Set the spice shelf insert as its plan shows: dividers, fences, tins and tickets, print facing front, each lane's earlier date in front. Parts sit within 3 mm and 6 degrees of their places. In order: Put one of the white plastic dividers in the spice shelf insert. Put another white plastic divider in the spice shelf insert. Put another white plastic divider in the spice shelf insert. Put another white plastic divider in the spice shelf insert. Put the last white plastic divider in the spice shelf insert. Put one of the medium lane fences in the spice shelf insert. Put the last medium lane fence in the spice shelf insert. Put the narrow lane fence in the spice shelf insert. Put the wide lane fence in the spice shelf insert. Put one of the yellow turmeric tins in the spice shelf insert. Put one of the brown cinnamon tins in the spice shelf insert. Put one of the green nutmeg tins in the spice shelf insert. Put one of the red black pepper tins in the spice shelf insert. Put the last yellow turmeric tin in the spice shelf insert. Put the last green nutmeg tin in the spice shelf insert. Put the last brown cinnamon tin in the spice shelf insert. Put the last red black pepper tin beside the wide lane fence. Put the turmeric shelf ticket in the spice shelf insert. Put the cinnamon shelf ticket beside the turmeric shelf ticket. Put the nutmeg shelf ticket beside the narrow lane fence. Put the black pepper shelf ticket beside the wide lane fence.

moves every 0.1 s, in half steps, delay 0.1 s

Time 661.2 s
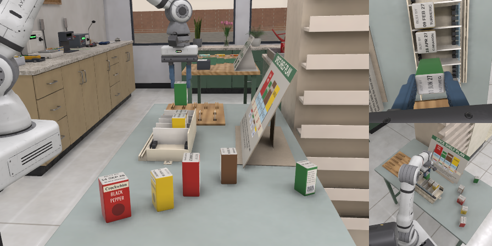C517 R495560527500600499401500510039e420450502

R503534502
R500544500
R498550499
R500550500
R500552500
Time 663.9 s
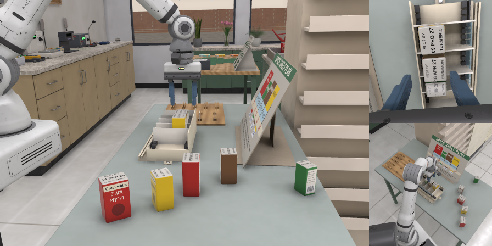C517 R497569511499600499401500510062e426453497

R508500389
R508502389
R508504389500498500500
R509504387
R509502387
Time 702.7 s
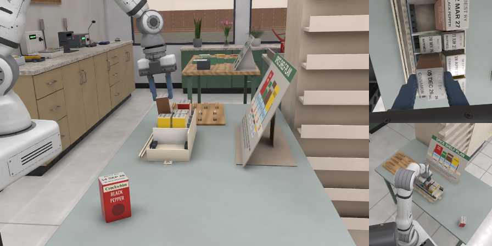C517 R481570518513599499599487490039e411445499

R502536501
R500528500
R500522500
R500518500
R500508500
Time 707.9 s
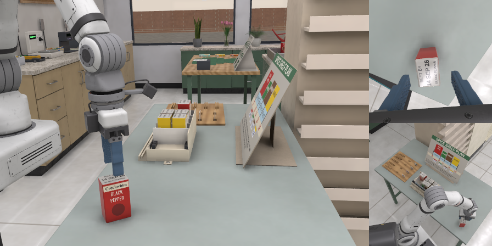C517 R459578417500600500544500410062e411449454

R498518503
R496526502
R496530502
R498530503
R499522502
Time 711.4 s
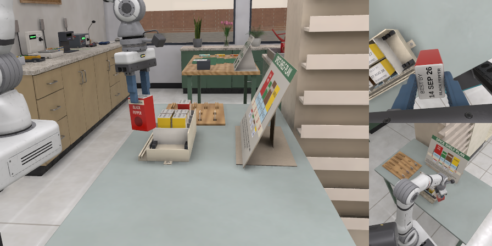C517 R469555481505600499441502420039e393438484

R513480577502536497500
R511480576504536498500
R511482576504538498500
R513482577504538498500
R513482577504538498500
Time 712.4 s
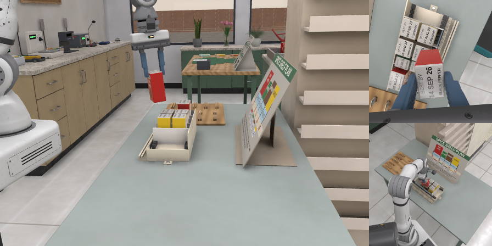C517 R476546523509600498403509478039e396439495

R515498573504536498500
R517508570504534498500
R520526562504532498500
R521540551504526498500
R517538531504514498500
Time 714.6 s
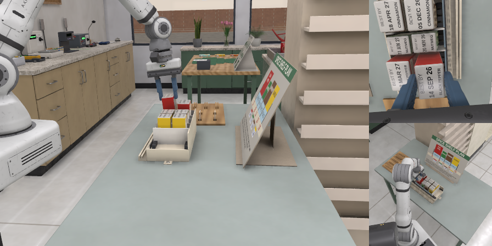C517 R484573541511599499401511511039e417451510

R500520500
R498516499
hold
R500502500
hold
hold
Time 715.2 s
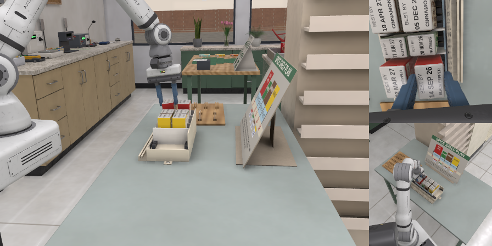C517 R484576541511599499401511511039e419452511

R500502500500500500510
R500502500500500500505
hold
hold
R498494499
R498488499
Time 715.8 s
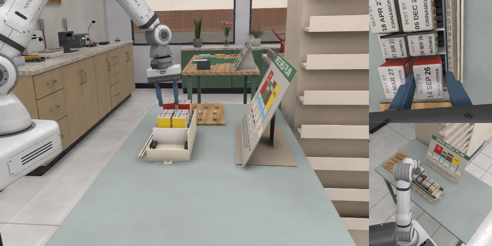C517 R484576541511599499401511511044e419452511

R500486500
R500488500
R503492499
R506496499
R508500498
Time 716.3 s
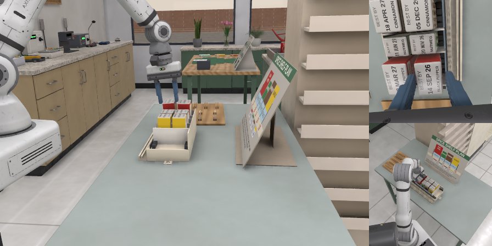C517 R484573541511599499401511511044e418451510

R507500500
R504494501
R503484499
R506476509
R515470527
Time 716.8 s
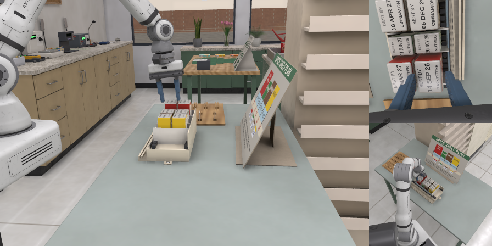C517 R486570542511599499401511511044e417451510

R528482551499498504474
R540506569500498507500
R548528579501498506500
R548536579501498506500
R546538578501498506500
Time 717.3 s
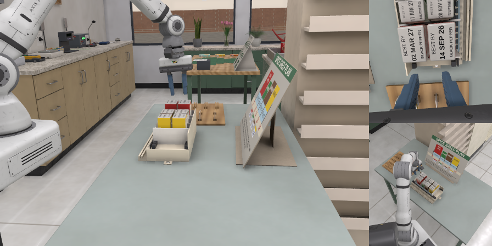C517 R497573559506600499401506509021e427461520

R546540578501498506500
R546540578501498506500
R545540579501498506500
R542540573
R536538561501498503500
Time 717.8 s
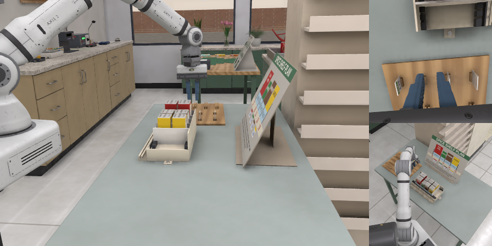C517 R508582578501600499400501508018e440483534

R524532543
R515526525502500501500
R508516510
hold
hold
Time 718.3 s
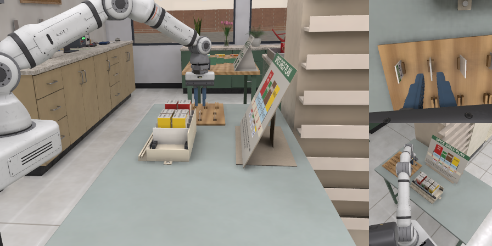C517 R513590587499600499400499507018e444493538

hold
hold
R500506500
R498512499
R497524501
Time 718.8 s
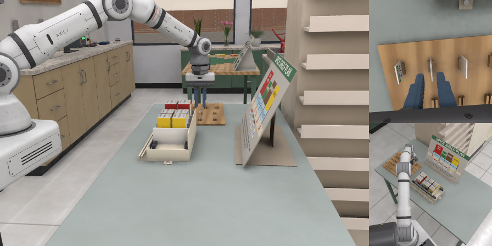C517 R513591587499600499400499507018e444493538

R497530501
R498528499
R500518500
R500508500
R500502500
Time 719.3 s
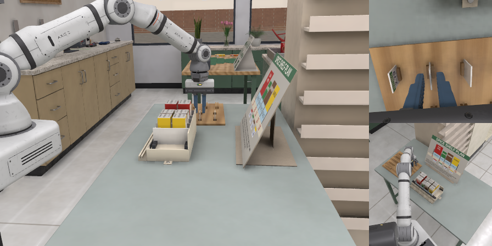C517 R512597587499600499400499507018e445496539

hold
R500500500500500500482
hold
hold
hold
hold
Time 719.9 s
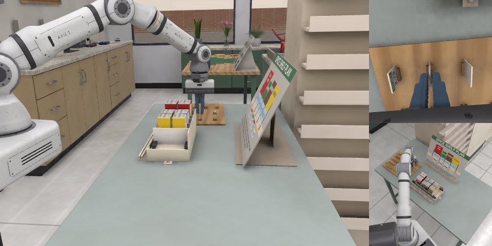C517 R512597587499600499400499507002e445496539

hold
R500496500
R500486500
R499474497
R498450496
R493430488
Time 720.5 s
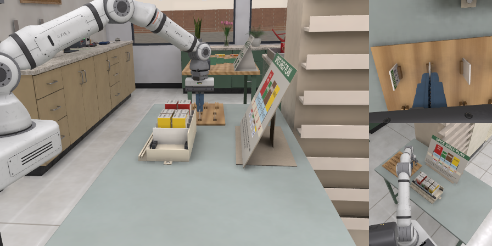C517 R512591586499600499400500507001e444493538

R482416473
R471414454501500498500
R461422437
R453436427498502499500
R449448422498502499500
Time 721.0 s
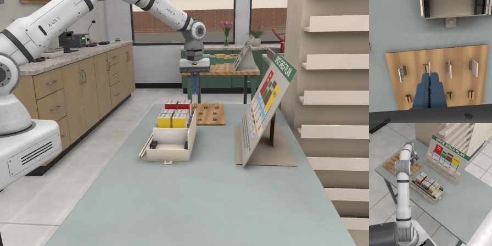C517 R505572575501600500400501507001e433470527

R447456418
R445464414498500499500
R444468411498502499500
R443472410498502499500
R443474410
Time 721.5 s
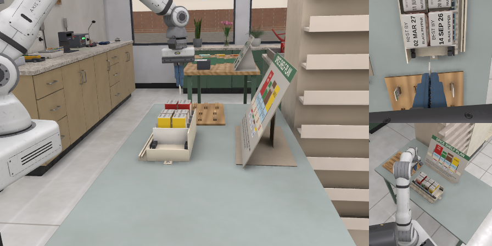C517 R490561553503600500400503509001e418452512

R443480410498500499500
R444486411
R444494408498502499500
R446506410499502497500
R449522415
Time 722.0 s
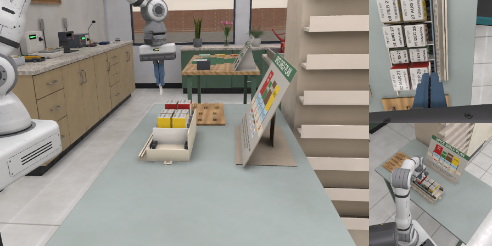C517 R475558528505600499401505510001e403442498

R455538421
R465554435498502499500
R475566449
R484576463
R492582473
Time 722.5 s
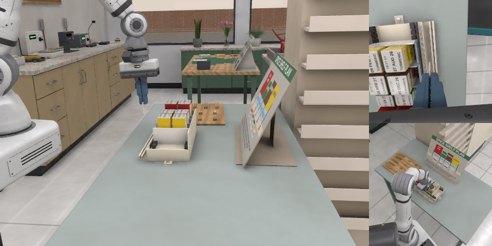C517 R465573509506600499401506511001e405442494

R498580482
R501574491
R502556497
R501534498
R501514498
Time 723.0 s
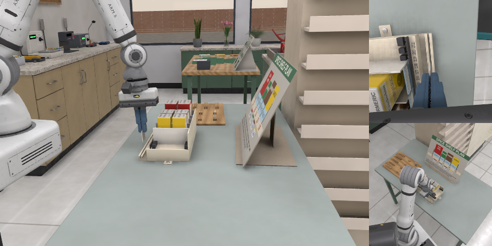C517 R465590507505600499401506510001e419449497

R500504500
hold
hold
R499506502
R501512503
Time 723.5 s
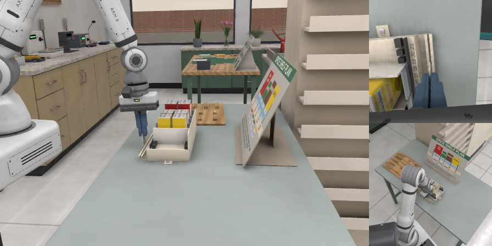C517 R464592507506600499401506511001e420450498

R501516503
R501516503
R499514502
R497512501
R497512501
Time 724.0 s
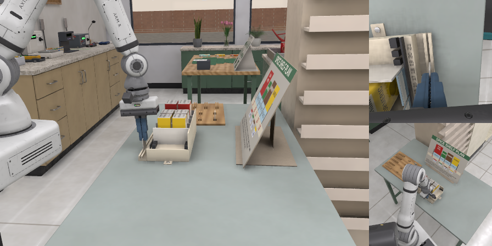C517 R465595508506600499401506511001e424452499

R498510499
hold
hold
R499502502500500500511
hold
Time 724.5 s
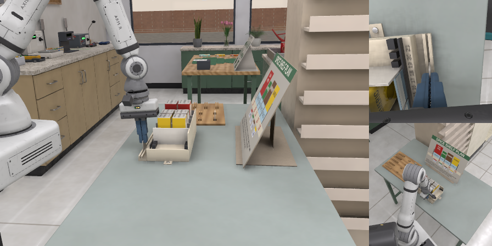C517 R464597508506600499401506510009e425453499

R500500500
hold
R500498500
R500490500
R500476500
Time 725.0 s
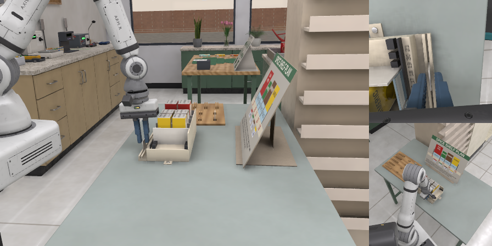C517 R464596508506600499401506510012e424452499

R501454503
R502434511
R507424532
R512424554501498503506
R517438575
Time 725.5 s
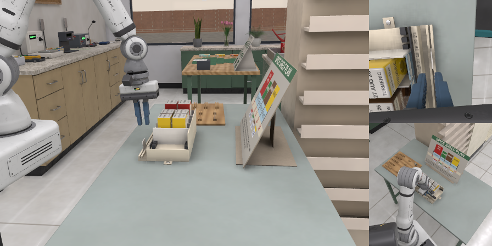C517 R466577516505600499401506510017e411445498

R518454587
R519468596501500503500
R522476600
R523484601501498503500
R522490600501498503500
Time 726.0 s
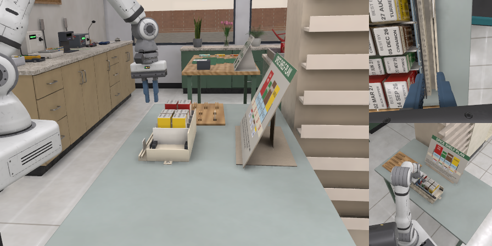C517 R471570540504600499400504509018e411447508

R522496600501498503500
R522500600
R523504601502500501500
R522508600503500502500
R521518597502498504500
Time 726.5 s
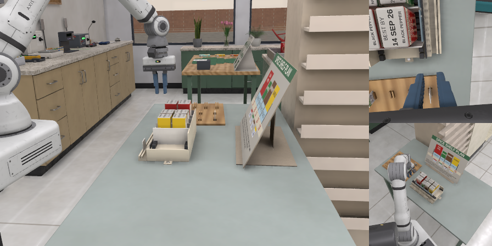C517 R478571569501600499400501508018e418455522

R520526591
R517538582
R514548568
R512558547502500501500
R507560532
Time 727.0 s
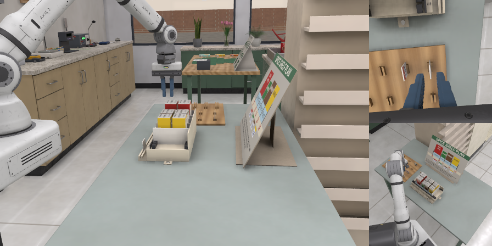C517 R482584587499600499400499508018e426470536

R504548515
R501530506
R500514500
hold
hold
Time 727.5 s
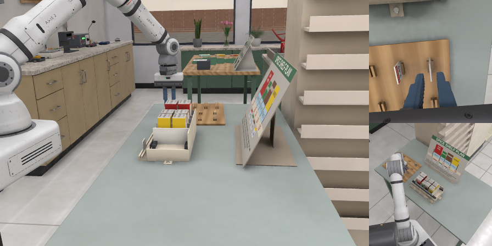C517 R482590589500600500400500508018e428474539

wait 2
R500506500
R500514500
R500524500
R502530501
R502526501
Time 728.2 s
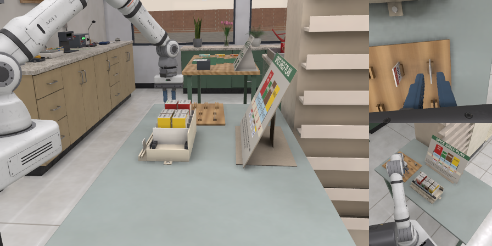C517 R482593589500600500400500508018e429477540

R500516500
R498508499
hold
hold
R500500500500498500482
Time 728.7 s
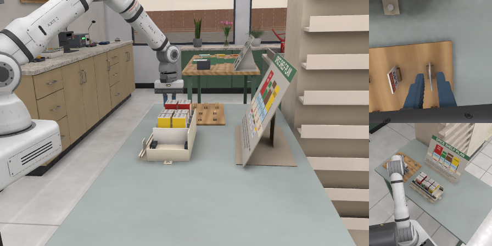C517 R483597589500600500400500507018e430478541

hold
hold
hold
hold
hold
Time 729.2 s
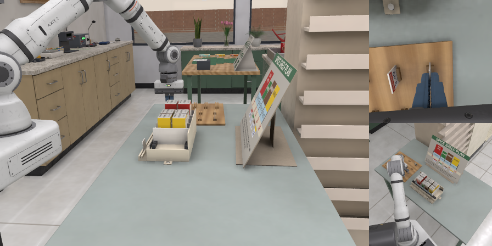C517 R483597589500600500400500507001e430478541

R500496500
R500488500
R499476497
R498460489
R493446476
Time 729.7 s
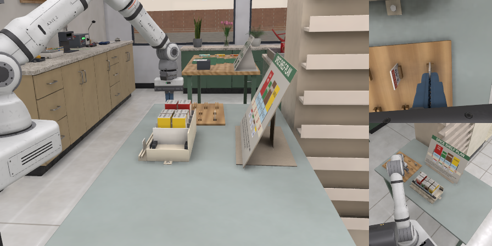C517 R482590588500600500400500507001e429475539

R485448448499502497500
R477460421
R472474406
R472482403498502499500
R472488403499502497500
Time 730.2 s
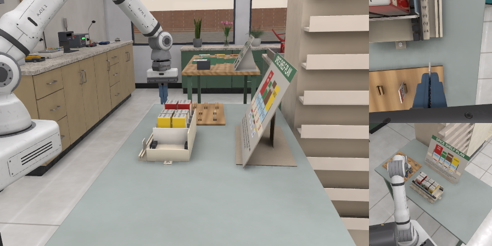C517 R476582568502600500400502508001e422460526

R472490403
R473490401498500499500
R473490401497502498500
R472494403499502497500
R473500401499502497500
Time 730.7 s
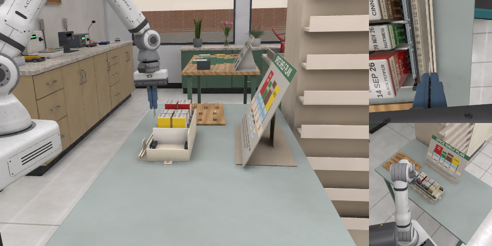C517 R468580539504600500401504509001e415450511

R478510405
R483522415498500499500
R492536434498500499500
R499544451
R504540473
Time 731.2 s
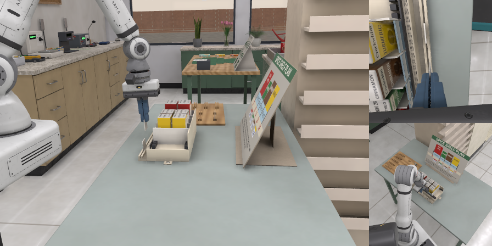C517 R465587521505600499401505510001e417449504

R504530491
R504514498
hold
hold
hold
R502506501
